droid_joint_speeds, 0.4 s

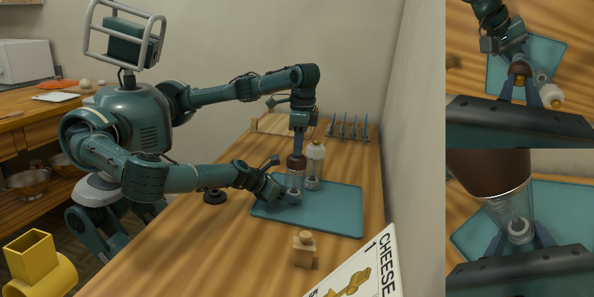R joints 94 28 -110 103 -153 32 76, 562 33 23, 65 57 -50, 67 -75 0, 58. L joints 104 3 -80 46 93 -107 48, 568 37 173, 0 0 -100, -5 100 0, 24. Torso joints 258. Base. Camera 702 -816 528, -36 85 -39, 92 39 0

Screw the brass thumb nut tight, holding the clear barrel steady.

[0.00, 0.00, 0.00, 0.00, 0.00, 0.00, 0.00, 0.56, -0.03, 0.00, 0.05, 0.01, -0.05, -0.02, -1.01, 0.86, 0.000, 0.000, 0.000, 0.000]
